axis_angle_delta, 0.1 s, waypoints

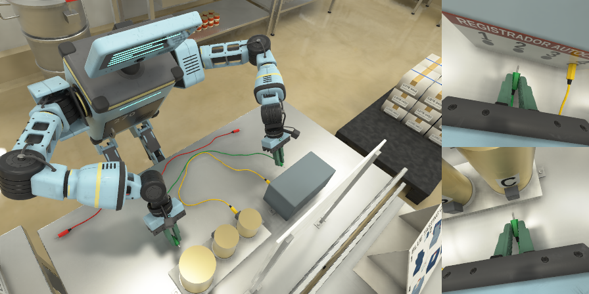R 625 -176 909, 47 -1 -88, -1 -100 0, 13. L 628 327 909, 47 0 -88, 1 -100 0, 13. Base. Camera 927 -357 1767, -44 48 -76, 66 75 9

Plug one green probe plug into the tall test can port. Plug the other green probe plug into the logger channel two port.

right position: 2.3 -1.0 0.2; rotation: 0.59 0.76 -0.28 0.1; gripper: 0.0
left position: 2.2 0.4 0.0; rotation: 0.01 -0.98 0.18 0.3; gripper: 0.0
base: 0.0 0.0 0.0
